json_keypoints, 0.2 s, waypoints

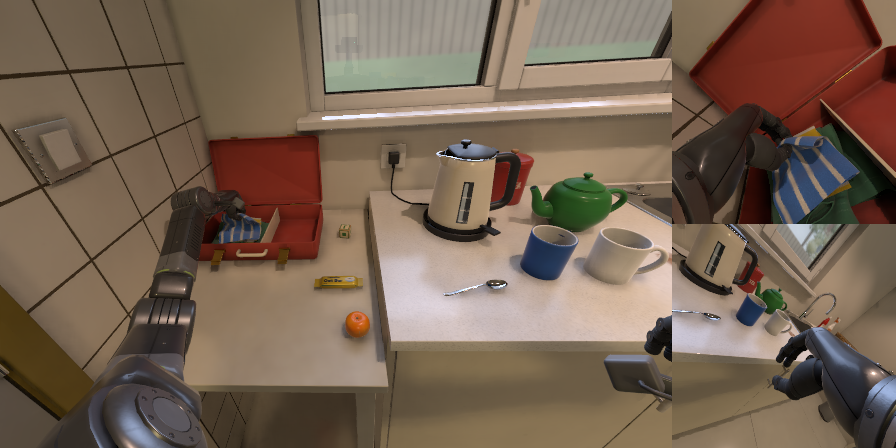R 485 -80 1023, 42 5 -91, 90 10 42, 20, tips 15 29 124, 23 64 125, 6 65 125, -10 40 66, -21 39 60. L 437 825 924, 31 24 -92, -73 -56 -39, 0, tips 15 -41 122, 24 -55 125, 5 -54 124, -10 -43 56, -22 -42 51. Base. Head 43 28. Camera 103 64 1354, 60 59 -53, 67 -74 -6
{"right": {"points": [434.9, -86.3, 1131.2, 467.3, -82.4, 1014.0, 503.6, -78.4, 1031.1], "thumb": [15.0, 29.0, 124.2], "index": [23.4, 64.1, 125.1], "middle": [6.4, 64.6, 125.0], "ring": [-9.8, 40.2, 65.9], "little": [-21.0, 39.5, 59.6]}, "left": {"points": [400.5, 796.5, 1035.0, 430.0, 819.1, 920.4, 444.6, 830.4, 928.1], "thumb": [14.8, -41.5, 122.4], "index": [23.6, -54.6, 125.2], "middle": [5.3, -54.0, 124.0], "ring": [-10.0, -43.0, 56.1], "little": [-21.9, -41.9, 50.8]}, "base": [0.0, 0.0, 0.000], "head": [0.744, 0.496]}

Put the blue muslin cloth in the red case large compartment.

{"right": {"points": [435.8, -86.8, 1131.2, 467.6, -82.7, 1013.9, 504.0, -79.0, 1030.8], "thumb": [15.0, 29.1, 123.9], "index": [23.4, 64.1, 125.2], "middle": [6.4, 64.5, 125.2], "ring": [-9.9, 40.4, 65.8], "little": [-20.7, 39.5, 59.7]}, "left": {"points": [405.4, 801.0, 1025.4, 435.6, 824.2, 911.2, 450.1, 835.4, 919.1], "thumb": [16.4, -52.9, 118.0], "index": [21.5, -47.9, 122.5], "middle": [5.8, -49.5, 121.5], "ring": [-10.2, -43.2, 56.0], "little": [-21.3, -41.1, 51.6]}, "base": [0.0, 0.0, 0.001], "head": [0.728, 0.511]}
